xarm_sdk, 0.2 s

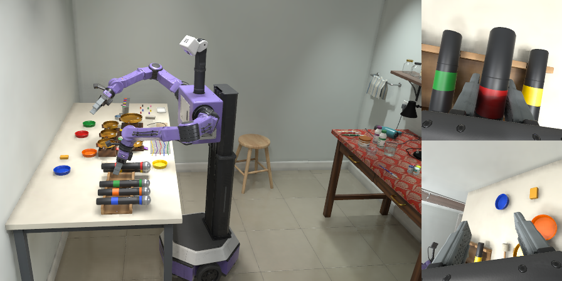R 618 -173 270, 65 59 -48, 20 -74 -64, 68. L 540 239 83, 36 -6 -93, -17 -99 0, 38. Base. Camera 678 2041 1025, -30 -87 -39, -95 31 6
right.set_servo_cartesian([617.9, -172.7, 270.1, -126.9, -37.1, -23.6])
right.set_gripper_position(615)
left.set_servo_cartesian([540.2, 238.8, 82.8, 179.9, -21.2, -9.8])
left.set_gripper_position(345)
base.move(0.0, 0.0, 0.0)

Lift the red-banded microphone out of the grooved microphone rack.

right.set_servo_cartesian([618.0, -172.7, 269.8, -124.5, -33.1, -27.4])
left.set_servo_cartesian([540.4, 238.8, 92.6, 179.9, -21.0, -9.8])
left.set_gripper_position(0)
base.move(0.1, 0.0, 0.0)
